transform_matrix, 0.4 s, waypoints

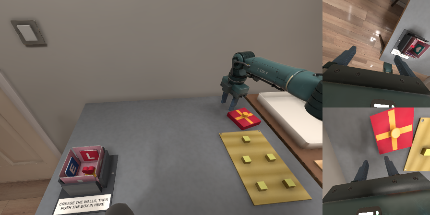R 568 -447 862, -1 0 -100, -100 -9 1, 46. L 400 371 1034, -1 0 -100, 0 -100 0, 110. Base. Camera 112 -20 1303, 74 -18 -65, -24 -97 0
right matrix: 0.087 -0.996 -0.008 0.568 -0.996 -0.087 0.001 -0.447 -0.002 0.007 -1.000 0.862; gripper: 0.046
left matrix: 1.000 -0.001 -0.007 0.400 -0.001 -1.000 -0.004 0.371 -0.007 0.004 -1.000 1.034; gripper: 0.110
base: 0.000 0.000 0.000

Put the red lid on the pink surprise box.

right matrix: 0.128 -0.992 -0.007 0.512 -0.992 -0.128 0.000 -0.509 -0.001 0.007 -1.000 0.866
